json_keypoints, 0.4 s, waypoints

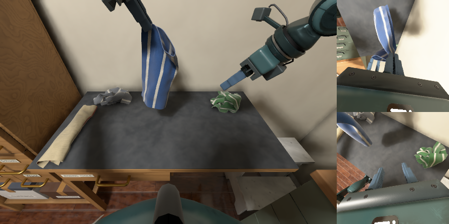R 459 -177 1095, 40 40 -82, 71 -70 0, 50. L 487 52 1230, 39 -41 -83, 91 0 42, 3. Base. Head 0 42. Camera 113 0 1290, 74 0 -67, 0 -100 0
{"right": {"points": [410.8, -224.9, 1193.8, 433.8, -152.2, 1094.8, 483.4, -201.0, 1094.9]}, "left": {"points": [440.5, 101.6, 1329.5, 497.1, 52.2, 1235.2, 476.5, 52.2, 1225.6]}, "base": [0.0, 0.0, 0.000], "head": [0.001, 0.735]}

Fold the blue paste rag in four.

{"right": {"points": [410.7, -224.9, 1193.7, 433.8, -152.2, 1094.7, 483.3, -201.1, 1094.9]}, "left": {"points": [440.6, 101.8, 1329.1, 497.7, 52.4, 1235.0, 476.1, 52.4, 1225.0]}, "base": [0.2, -0.6, 0.000]}
